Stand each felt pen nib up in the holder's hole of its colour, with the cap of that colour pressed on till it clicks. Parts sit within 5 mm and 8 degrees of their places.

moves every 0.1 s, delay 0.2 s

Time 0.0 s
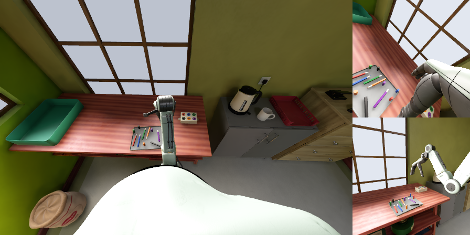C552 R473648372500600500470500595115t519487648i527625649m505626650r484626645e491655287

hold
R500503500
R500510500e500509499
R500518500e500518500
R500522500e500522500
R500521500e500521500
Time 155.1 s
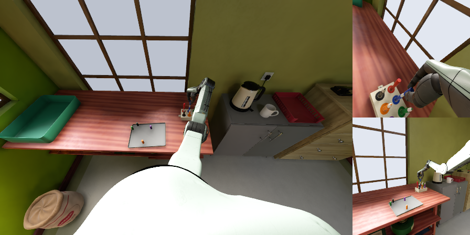C552 R529669427498600496454503589002t520542648i522570650m508554576r487552568e522620324

R498502500502500500500
R498505499504500500500
R499508499
R500509500
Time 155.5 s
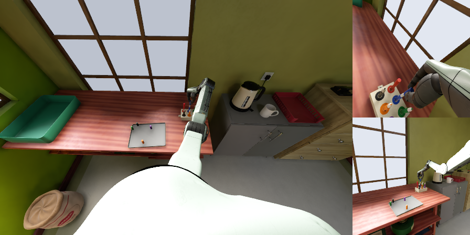C552 R529669427498600498454501589002t520541648i521570650m509554575r487552568e521623322

R500510500
R500511500
R500512500
R500511500
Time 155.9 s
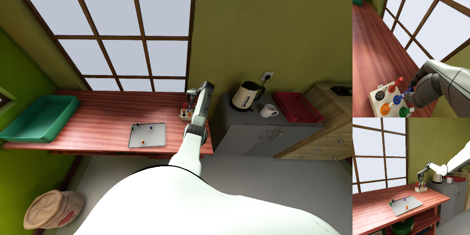C552 R529673427498600499454500589002t520541648i521570650m509554575r487552568e521623322

R500508500
R500505500
Rt501508498i501492498m500500501
R500504500t501510497i501491497
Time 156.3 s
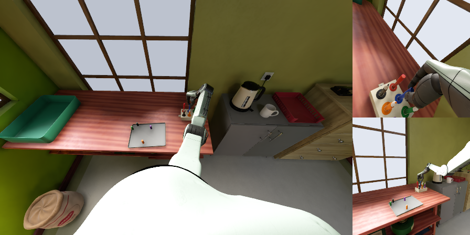C552 R529677428498600500454499589002t520541648i521570650m509554575r487552568e521623322

Rt502511497i502489497
Rt502513497i502487496
R499503499t501510497i501490497
R499501499t500503499i500497499
R500500499t500501500i500499500
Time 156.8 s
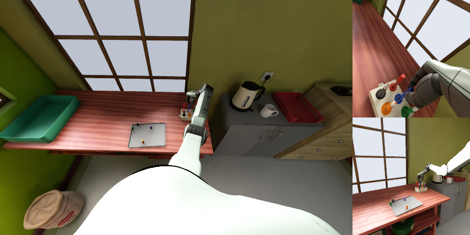C552 R529677428498600500454499589002t520541648i522570650m509554576r487552568e521624322

Rt500500499i500500499
Rt500500499i500500499
Ri500501500
Rt500498500i500503500
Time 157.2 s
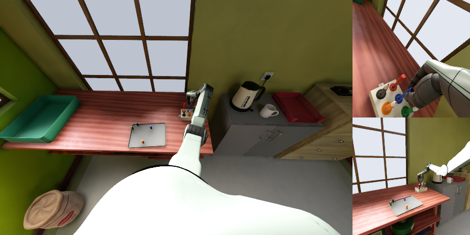C552 R529677427498600500454499589004t520540648i521571650m509555576r487552568e521624322

Rt500494500i499507500m500500502r500499502
Rt500493501i499507500m500499506r500497507
Rt500496501m500498509r500497508
R499497500m499499505r500498508
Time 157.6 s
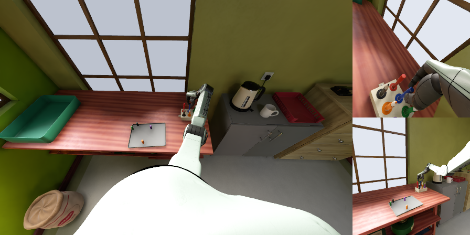C552 R529677427498600499454500589012t520535648i521577650m509554578r487551570e521624321

R498488499m499498505r500499505
R494478497i500499500m500499504r500500503
R483472492m500499504r500500502
R471472486
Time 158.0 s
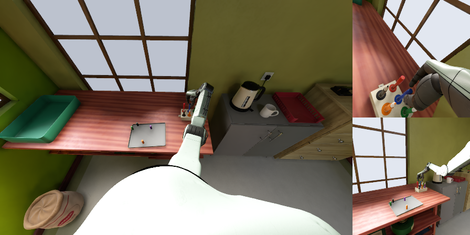C552 R527672427498600500454499589013t520533649i520579650m508551586r487548578e520625321

R461480481m500501502
R455490478
R453500477
R454505478
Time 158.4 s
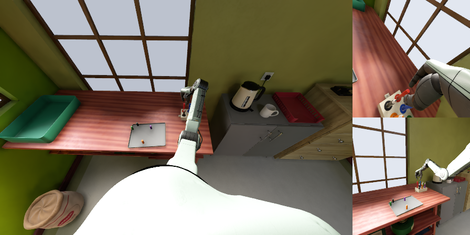C552 R509663418498600500455499589013t520534649i521579650m508552589r487549580e512634315

R454509478
R454512478500499499500
R455514478
R456515478
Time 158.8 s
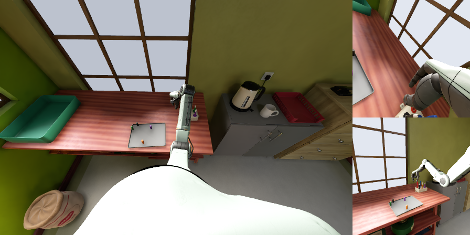C552 R491667410499600500454499589013t520534649i521579650m508552589r487549580e501643306

R456517479
R457518479
R458520479
R458522480500500500500
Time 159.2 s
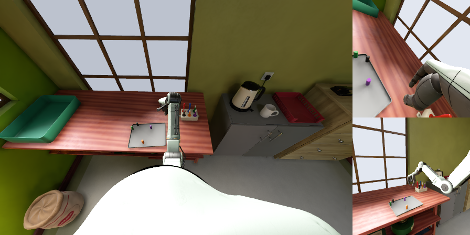C552 R472674400499600500454499589013t520534649i521579650m508552589r487549580e493650296

R459523480
R461524481
R467524484500500500500
R476521488
